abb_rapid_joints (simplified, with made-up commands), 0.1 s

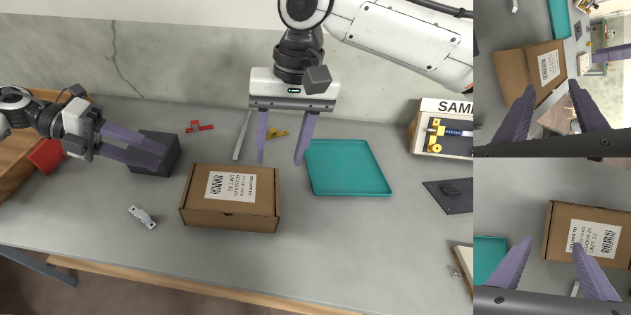R joints 90 18 -80 85 95 -102 -111, 457 -53 1014, -10 1 -99, 1 100 1, 62. L joints 48 63 -53 87 -44 73 5, 459 202 986, -2 -90 -44, -1 -44 90, 50. Torso joints 387. Base. Head 4 48. Camera 148 6 1353, 66 5 -75, 8 -100 0
T_ROB_R: MoveAbsJ [90.5,18.2,-79.6,85.5,95.2,-102.3,-110.9], v10, fine, tool0;
T_ROB_R: g_MoveTo 61.8;
T_ROB_L: MoveAbsJ [48.2,63.2,-52.8,87.1,-43.7,73.4,5.5], v10, fine, tool0;
T_ROB_L: g_MoveTo 50.1;
Set_torso [386.6];
Set_base [0.0,0.0,0.0];
Set_head [4.5,48.5];

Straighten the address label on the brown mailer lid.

T_ROB_R: MoveAbsJ [91.8,19.0,-80.8,85.6,96.7,-102.1,-111.4], v80, fine, tool0;
T_ROB_L: MoveAbsJ [48.2,63.1,-52.8,87.1,-43.8,73.5,5.5], v10, fine, tool0;
